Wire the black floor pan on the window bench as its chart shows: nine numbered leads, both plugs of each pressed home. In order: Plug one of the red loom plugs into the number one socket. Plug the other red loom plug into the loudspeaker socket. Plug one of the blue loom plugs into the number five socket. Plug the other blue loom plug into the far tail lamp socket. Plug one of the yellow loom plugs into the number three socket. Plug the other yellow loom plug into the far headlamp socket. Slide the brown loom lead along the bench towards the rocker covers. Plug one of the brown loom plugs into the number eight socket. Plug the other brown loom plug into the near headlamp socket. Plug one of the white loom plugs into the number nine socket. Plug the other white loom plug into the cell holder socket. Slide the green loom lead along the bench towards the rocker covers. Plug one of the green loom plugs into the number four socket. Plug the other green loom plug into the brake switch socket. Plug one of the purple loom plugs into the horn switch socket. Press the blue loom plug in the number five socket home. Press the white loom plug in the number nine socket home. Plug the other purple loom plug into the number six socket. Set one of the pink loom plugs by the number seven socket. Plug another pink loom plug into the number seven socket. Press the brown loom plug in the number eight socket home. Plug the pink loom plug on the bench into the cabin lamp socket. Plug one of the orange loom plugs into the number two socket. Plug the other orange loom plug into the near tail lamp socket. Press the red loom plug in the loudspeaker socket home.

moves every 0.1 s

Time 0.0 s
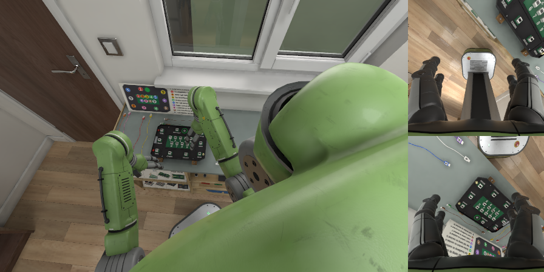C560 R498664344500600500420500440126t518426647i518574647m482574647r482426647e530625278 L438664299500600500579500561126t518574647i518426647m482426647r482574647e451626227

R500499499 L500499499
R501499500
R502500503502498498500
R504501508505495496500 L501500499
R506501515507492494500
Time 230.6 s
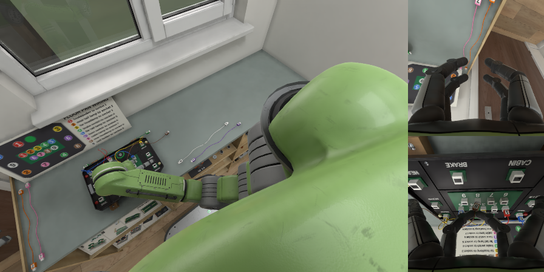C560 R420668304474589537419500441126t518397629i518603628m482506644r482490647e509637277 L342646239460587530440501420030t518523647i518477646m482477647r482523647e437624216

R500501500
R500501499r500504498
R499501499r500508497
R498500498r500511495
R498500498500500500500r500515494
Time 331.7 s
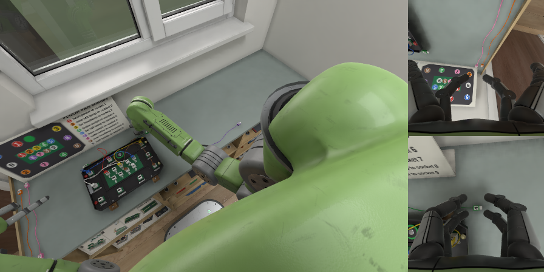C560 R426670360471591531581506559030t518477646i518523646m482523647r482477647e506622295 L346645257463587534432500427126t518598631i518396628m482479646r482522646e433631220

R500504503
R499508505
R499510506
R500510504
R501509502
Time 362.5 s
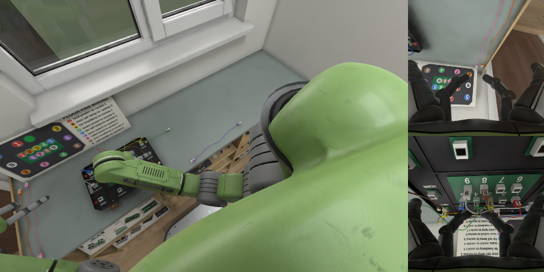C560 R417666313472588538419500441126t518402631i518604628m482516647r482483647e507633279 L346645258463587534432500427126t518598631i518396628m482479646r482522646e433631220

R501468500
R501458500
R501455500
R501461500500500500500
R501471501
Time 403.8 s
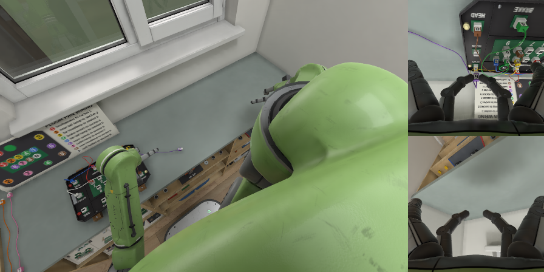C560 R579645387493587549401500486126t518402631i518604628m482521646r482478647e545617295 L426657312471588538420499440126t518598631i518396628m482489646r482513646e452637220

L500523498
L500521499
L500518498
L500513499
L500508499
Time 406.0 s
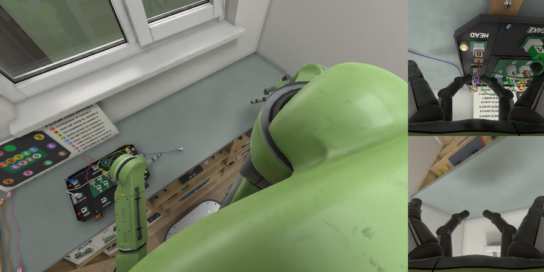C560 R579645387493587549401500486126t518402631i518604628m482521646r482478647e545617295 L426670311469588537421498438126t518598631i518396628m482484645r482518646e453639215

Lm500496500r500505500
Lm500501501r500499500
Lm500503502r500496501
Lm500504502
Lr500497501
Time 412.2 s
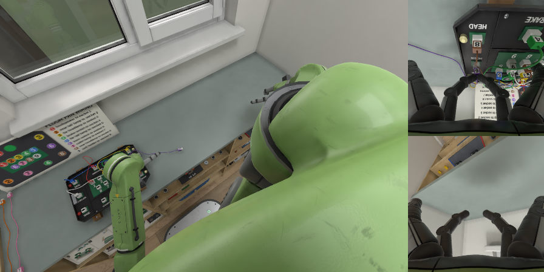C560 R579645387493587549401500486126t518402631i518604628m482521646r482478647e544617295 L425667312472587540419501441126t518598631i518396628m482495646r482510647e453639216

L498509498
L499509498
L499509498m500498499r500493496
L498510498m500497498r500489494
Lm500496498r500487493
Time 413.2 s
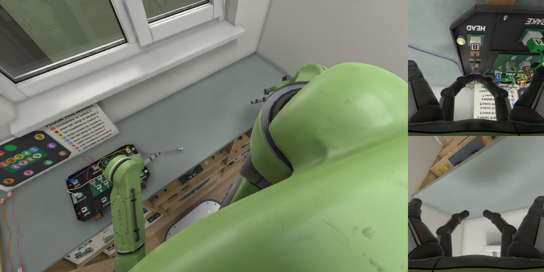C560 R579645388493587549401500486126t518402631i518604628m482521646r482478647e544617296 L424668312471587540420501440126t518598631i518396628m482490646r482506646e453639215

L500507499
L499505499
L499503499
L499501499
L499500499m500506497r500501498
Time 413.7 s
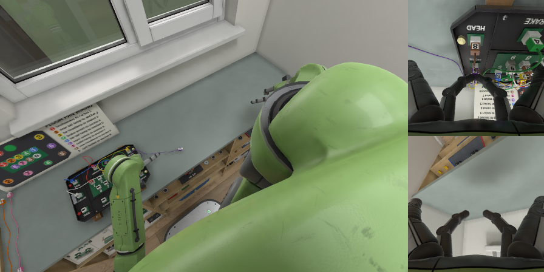C560 R579645387493587549401500486126t518402631i518604628m482521646r482478647e545617296 L424668312471587540420501441126t518598631i518396628m482490647r482505647e453639215

Lm500509495r500503498
Lm500511494r500506499
Lm500513493r500502499
Lm500514493r500498500
Lm500492499r500511501
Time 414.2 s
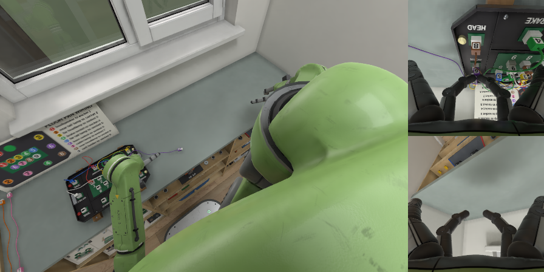C560 R579645387493587549401500486126t518402631i518604628m482521646r482478647e545617295 L424668312472588539419501441126t518598631i518396628m482494645r482510645e453639215

Lm500492499r500511501
Lm500492499
Lm500490500r500508500
Lm500490502r500503500
Lm500493502r500501500
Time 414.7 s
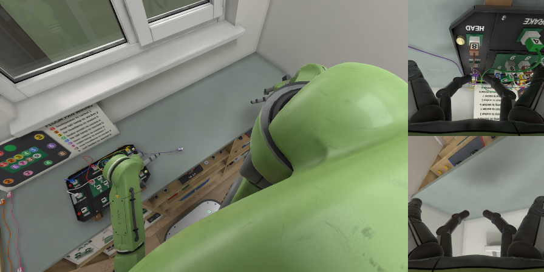C560 R579645387493587549401500486126t518402631i518604628m482521646r482478647e545617295 L424668312472588539420501441126t518598631i518396628m482482644r482523646e453639215

Lm500497502r500499500
hold
Lm500500501
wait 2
L500495499
L500489499
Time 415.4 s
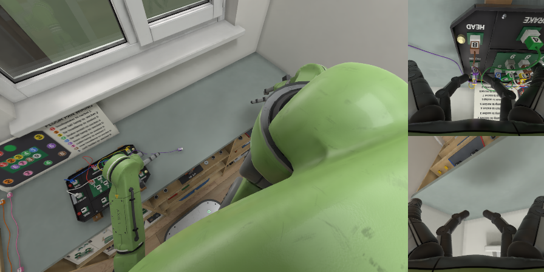C560 R579645387493587549401500486126t518402631i518604628m482521646r482478647e545617295 L424667312472588539420501441126t518598631i518396628m482479646r482522646e453639215

L499478499
L499467499
L499458500
L500455500e497491522
L500461499e497491520
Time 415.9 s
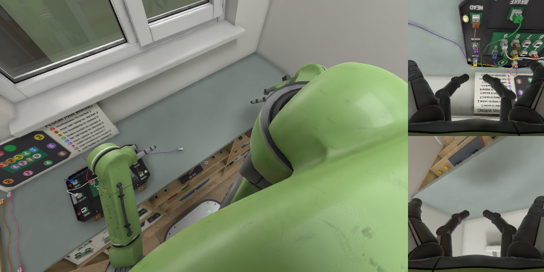C560 R579645387493587549401500486126t518402631i518604628m482521646r482478647e545617295 L424648312472587540419501441126t518598631i518396628m482479646r482522646e452636222

L499471499e498493516
L499485499
L499494499
hold
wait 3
Lm500507500r500493500
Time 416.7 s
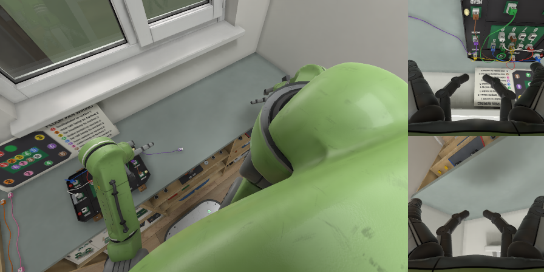C560 R579646387493587549401500486126t518402631i518604628m482521646r482478647e545617295 L424643312472588539420501441126t518598631i518396628m482479646r482522646e451635226

hold
hold
hold
hold
hold
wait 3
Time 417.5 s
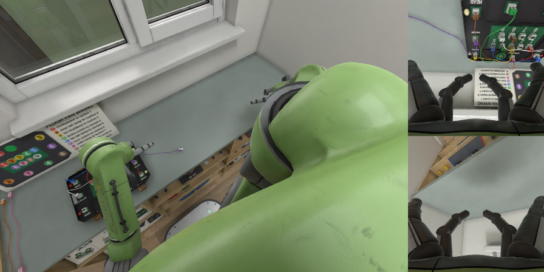C560 R579646387493587549401500486126t518402631i518604628m482521646r482478647e545617295 L424643312472588539420501441126t518598631i518396628m482486646r482515646e451635226

L501506499
L502514499
L502524499501500501500
L501530499
L501532499501500501500
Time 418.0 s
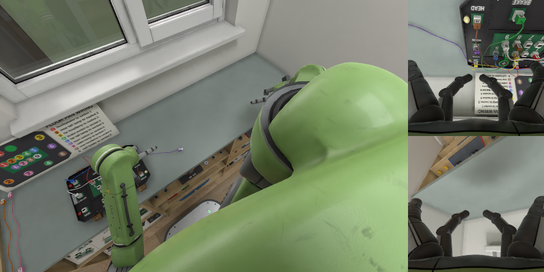C560 R579646387493587549401500486126t518402631i518604628m482521646r482478647e545617295 L425654312471587539420500440126t518598631i518396628m482486646r482515646e452637222

L500529498
L500525498
L500521498
L500515499
L500509499
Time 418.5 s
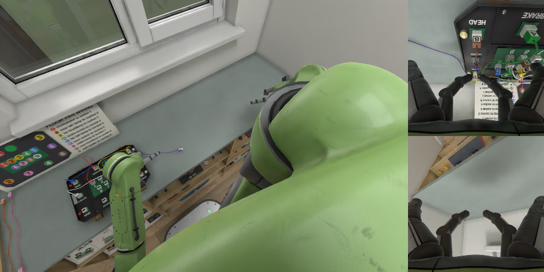C560 R579646387493587549401500486126t518402631i518604628m482521646r482478647e545617295 L425665312471587540420500441126t518598631i518396628m482486646r482515646e453640216

hold
hold
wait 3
L499502498
L499505498
L499506498
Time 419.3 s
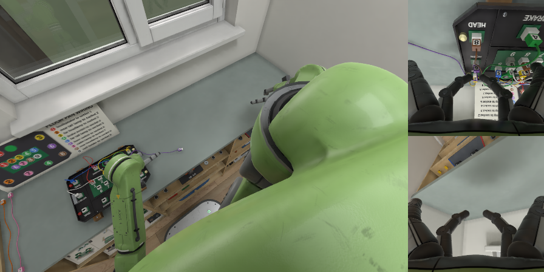C560 R579646387493587549401500486126t518402631i518604628m482521646r482478647e545617295 L425667312471587540420500441126t518598631i518396628m482486646r482515646e453640215

L499505498
hold
hold
hold
Lm500508499r500491499
hold
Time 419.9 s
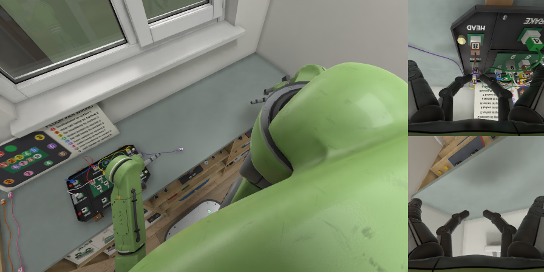C560 R579646387493587549401500486126t518402631i518604628m482521646r482478647e545617295 L425668312471587540420500441126t518598631i518396628m482487646r482514646e453640215

hold
hold
Lm500504500
Lm500505499
Lm500507499
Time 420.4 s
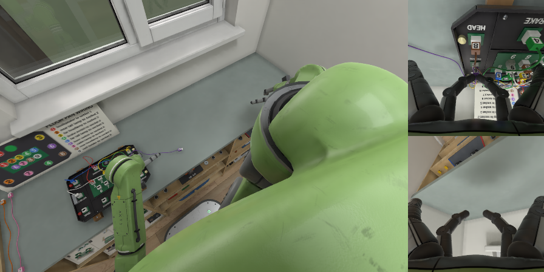C560 R579646387493587549401500486126t518402631i518604628m482521646r482478647e545617295 L425668312471587540420500441126t518598631i518396628m482493646r482508646e453640215

Lm500508498r500497499
Lm500509497r500495498
Lm500508496r500492497
Lm500508495r500489495
Lm500506495r500487494
Lr500485492
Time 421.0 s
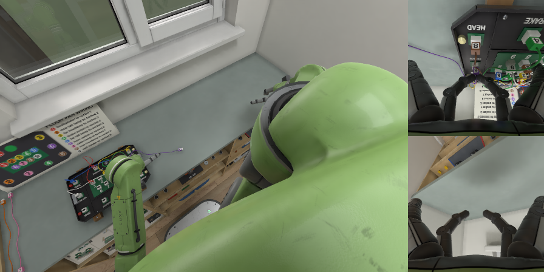C560 R579646387493587549401500486126t518402631i518604628m482521646r482478647e545617295 L425668312471587540420500441126t518598631i518396628m482493646r482508646e453640215

L500501499r500484492
L501501500
hold
L501500500
Lm500507499r500501500
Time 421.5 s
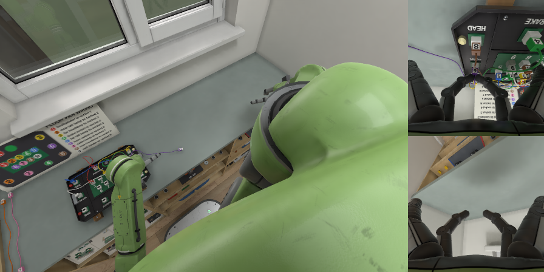C560 R579646387493587549401500486126t518402631i518604628m482521646r482478647e545617295 L425668312470587540420500440126t518598631i518396628m482490646r482505645e453640215

Lm500510498r500502501
Lm500510499
Lm500511498r500500501
Lm500510497r500497500
Lm500509495r500493498
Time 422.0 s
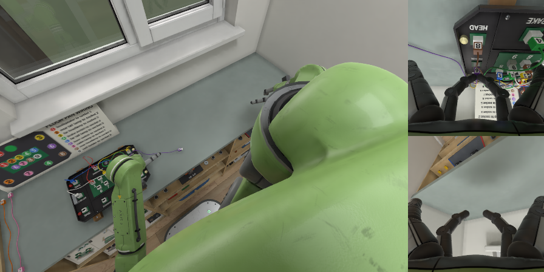C560 R579646387493587549401500486126t518402631i518604628m482521646r482478647e544617295 L425668312471587540420500441126t518598631i518396628m482495647r482510647e453640215

hold
hold
L499502498m500498498r500493496
L500503498m500496498r500491495
L500505498m500496498r500490494
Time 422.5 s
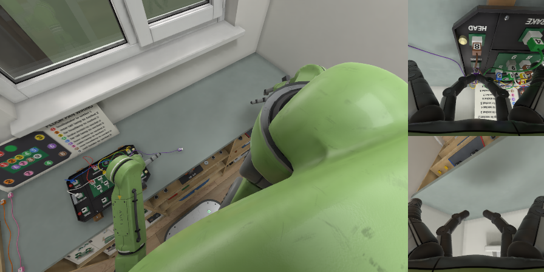C560 R579646387493587549401500486126t518402631i518604628m482521646r482478647e545617295 L425668312470587540420500441126t518598631i518396628m482492646r482508646e453640215

L500506499m500499498r500489494
L500507499m500503499r500489495
L501508499m500508500r500490497
L501508499
Lm500508501r500501503
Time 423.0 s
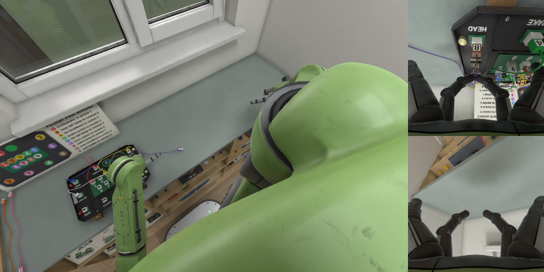C560 R579645388493587549401500486126t518402631i518604628m482521646r482478647e544618296 L425669312470586541420500440126t518598631i518396628m482490645r482507645e453640214

Lm500508500r500499502
Lm500508500r500498502
Lm500509499r500495501
Lm500509497r500493499
Lm500508495r500490497
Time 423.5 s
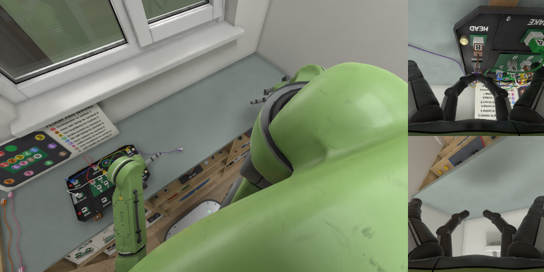C560 R579646388492587549401500486126t518402631i518604628m482521646r482478647e544618296 L425668313470586542420501440126t518598631i518396628m482494647r482509648e453640214

L499509498
L499506499
L500502499
L500499499
L500499499m500502498r500498498
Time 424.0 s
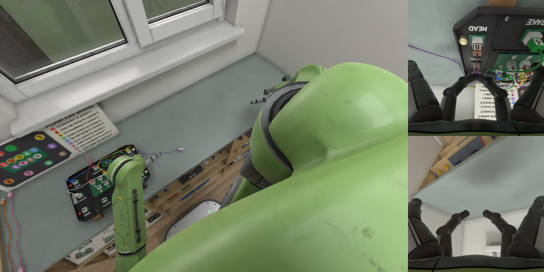C560 R579645387493587549401500486126t518402631i518604628m482521646r482478647e545617295 L425668312470586540420500440126t518598631i518396628m482493647r482508647e453640215

Lm500503497r500498497
Lm500504496r500500497
Lm500505496r500498497
Lm500493498r500508498
hold
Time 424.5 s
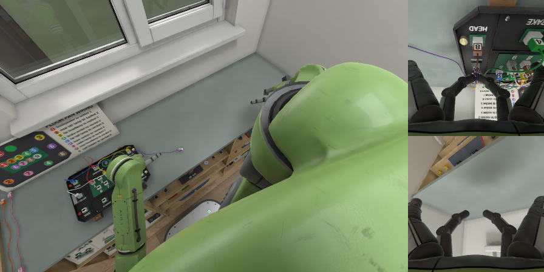C560 R579646387493587549401500486126t518402631i518604628m482521646r482478647e545617295 L425668312471587540420500441126t518598631i518396628m482492644r482509645e453640215

Lm500492498r500509499
Lm500488502r500510502
Lm500491503r500507502
Lm500494503r500504502
Lm500498502r500501501
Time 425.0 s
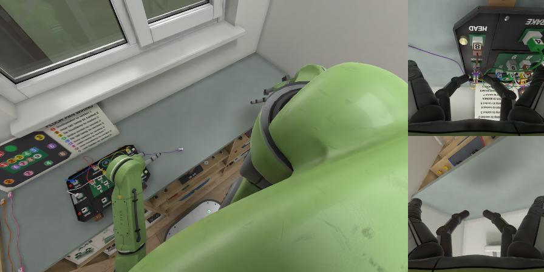C560 R579646387493587549401500486126t518402631i518604628m482521646r482478647e545617295 L425668312471587540420500441126t518598631i518396628m482478646r482522646e453640215

Lm500500501
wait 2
L500495499
L500489499
L499478499
L499468499501500500500
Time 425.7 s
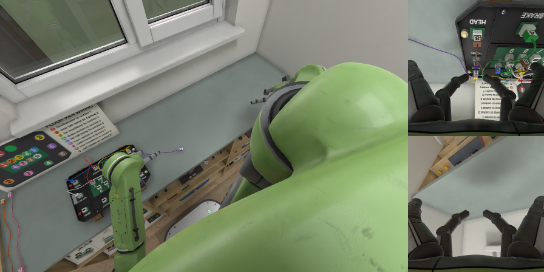C560 R579646387493587549401500486126t518402631i518604628m482521646r482478647e545617295 L425662312471587540420500441126t518598631i518396628m482479646r482522646e453639216

L499459499
L499456498
L499461499
L499471499
L499485499
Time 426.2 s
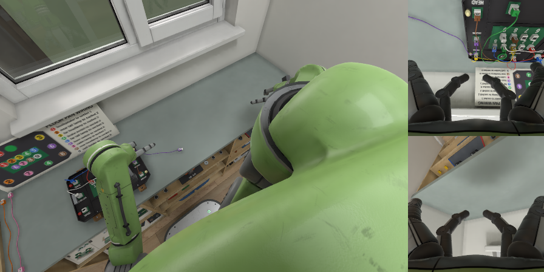C560 R579646387493587549401500486126t518402631i518604628m482521646r482478647e545617295 L425644312471586541420501441126t518598631i518396628m482479646r482522646e452635224

hold
L499499499
hold
Lm500507500r500493500
hold
hold
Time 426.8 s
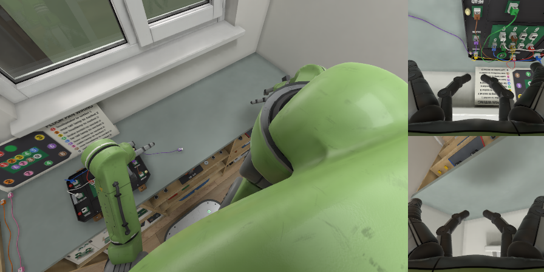C560 R579646387493587549401500486126t518402631i518604628m482521646r482478647e545617295 L425643312471587541420501441126t518598631i518396628m482484647r482516646e452634225

hold
hold
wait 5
L494503497
L486506495
Re500499500 L476511492e498507495
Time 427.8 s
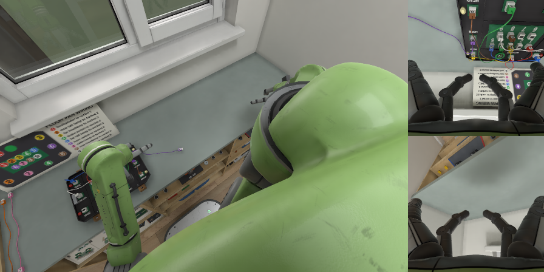C560 R579646387493587549401500486126t518402631i518604628m482521646r482478647e545617295 L421645311471587541420501441126t518598631i518396628m482485646r482515646e451635224

L469515490
L470519491
L476521493
L486526495
L494528497
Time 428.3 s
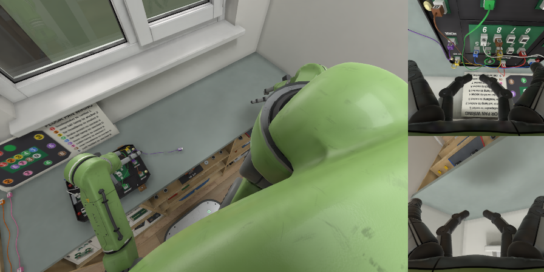C560 R579645387493587549401500486126t518402631i518604628m482521646r482478647e545616295 L410656308471587540419501441126t518598631i518396628m482486646r482515646e451638219

L499526498
L500522498
L501516498
L500510499
L500504499
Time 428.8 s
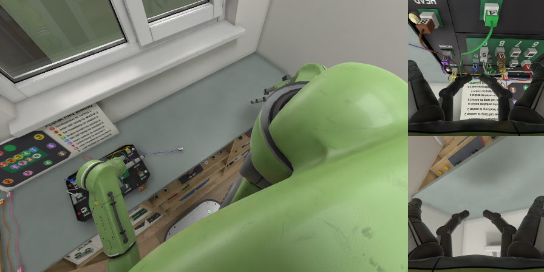C560 R579645387493587549401500486126t518402631i518604628m482521646r482478647e545616295 L409665308471587540420500441126t518598631i518396628m482486646r482515646e453640215

hold
hold
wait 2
L501502499
L502504500
L501505499
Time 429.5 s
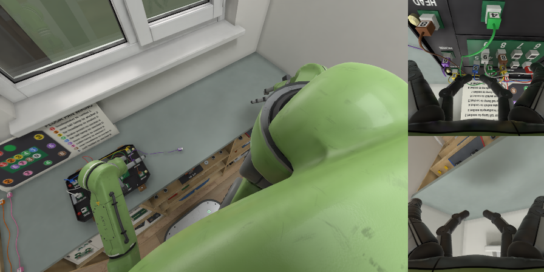C560 R579645387493587549401500486126t518402631i518604628m482521646r482478647e545616295 L410666308471587541420500441126t518598631i518396628m482486646r482515646e453640215

L501504499
L500503499
hold
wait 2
Lm500508499r500491499
hold
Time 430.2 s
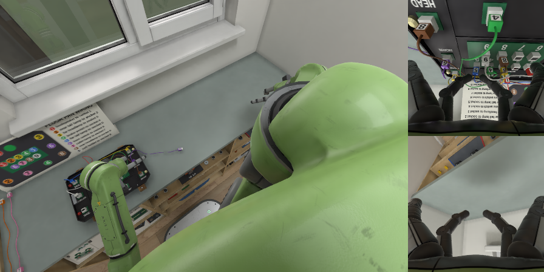C560 R579645387493587549401500486126t518402631i518604628m482521646r482478647e545616295 L410667308471587541420500441126t518598631i518396628m482487646r482514646e453640214

hold
hold
hold
Lr500496499
Lr500494499
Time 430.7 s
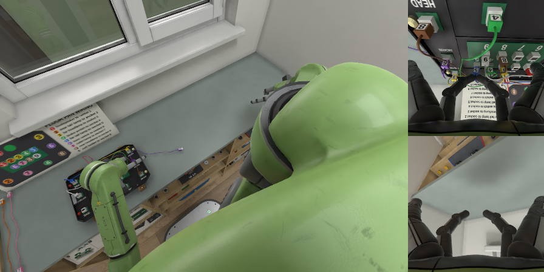C560 R579645387493587549401500486126t518402631i518604628m482521646r482478647e545616295 L410667308471587541420500441126t518598631i518396628m482492646r482507646e453640214

Lr500493498
Lm500504499r500493498
Lm500507498r500493497
Lm500509497
Lm500512495r500493496
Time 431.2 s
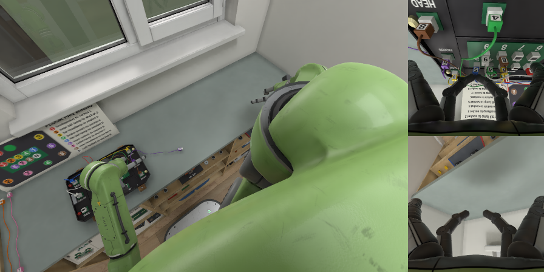C560 R579645387493587549401500486126t518402631i518604628m482521646r482478647e545616295 L410667308470586541420500441126t518598631i518396628m482491647r482507646e453640215

Lm500514493r500493495
L500500499m500515492
hold
L500501499
hold
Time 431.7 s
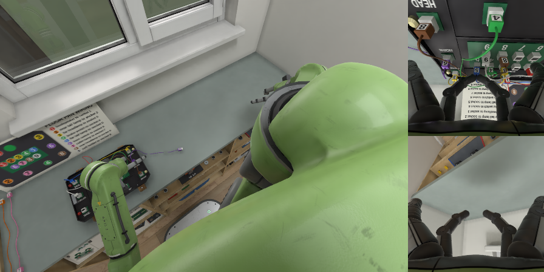C560 R579645387493587549401500486126t518402631i518604628m482521646r482478647e545616295 L410667308470586541420501441126t518598631i518396628m482494645r482509646e453640214

hold
hold
L499502498
L499503498
L498504498
L498505498m500500501r500494499
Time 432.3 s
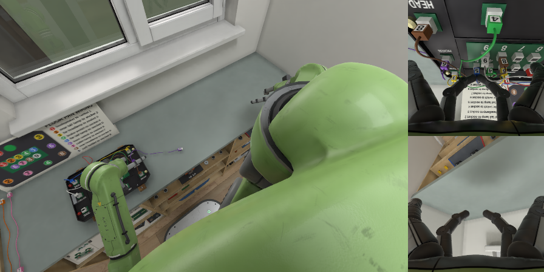C560 R579645387493587549401500486126t518402631i518604628m482521646r482478647e545616295 L409668308470586541420500441126t518598631i518396628m482494645r482510646e453640214

L499507498r500490499
L499508498
L500509498m500501501r500490499
L500510499m500503500r500489497
Lm500505499r500489496
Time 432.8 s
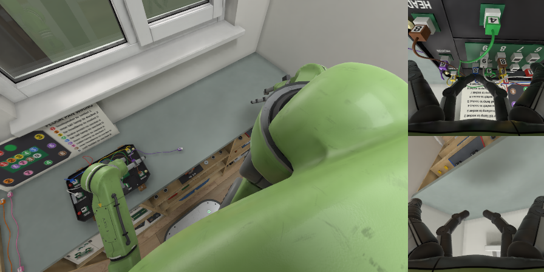C560 R579645388492587549401500486126t518402631i518604628m482521646r482478647e544616296 L409668308469585542420501440126t518598631i518396628m482491647r482506647e453640214

hold
hold
L500508499m500504498r500500498
L500506499m500506496
L500502499m500508495r500502498
L500499499m500509495r500499497
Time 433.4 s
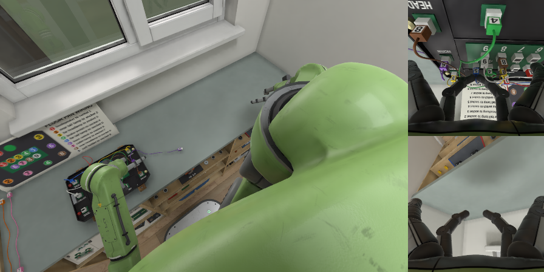C560 R579645387493587549401500486126t518402631i518604628m482521646r482478647e545616295 L409668307470586541420500440126t518598631i518396628m482493645r482509645e453640213

L500498499m500509496r500496497
Lm500510497r500493498
L499498498
hold
Lm500492499r500506499
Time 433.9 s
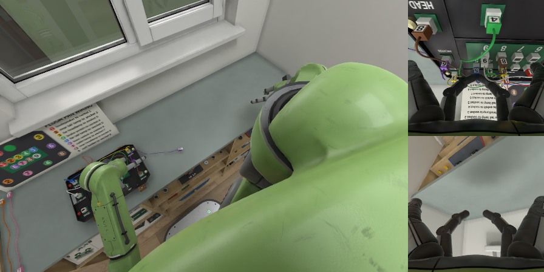C560 R579645387493587549401500486126t518402631i518604628m482521646r482478647e545616295 L410667307471587541419501441126t518598631i518396628m482494646r482509646e453640214

Lr500508498
hold
Lm500493501r500505501
Lm500498501r500501502
Lm500499501r500499502
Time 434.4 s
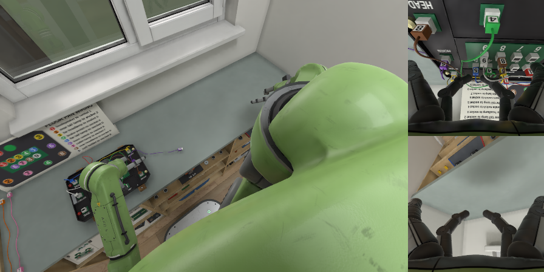C560 R579645387493587549401500486126t518402631i518604628m482521646r482478647e545616295 L410667307471587541420500441126t518598631i518396628m482485645r482517645e453640214

Lm500501501
Lr500498501
hold
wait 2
L500494499
L500488499
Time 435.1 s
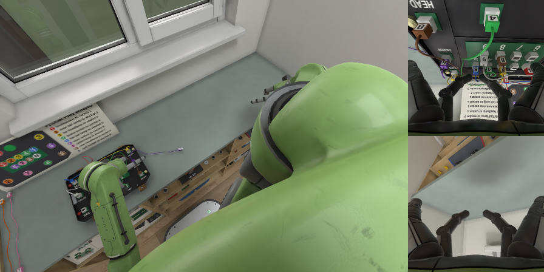C560 R579645387493587549401500486126t518402631i518604628m482521646r482478647e545616295 L410666307470587541420500441126t518598631i518396628m482486646r482514647e453640214

L500481498
L500477496
L501479490
L503486483
L504496479
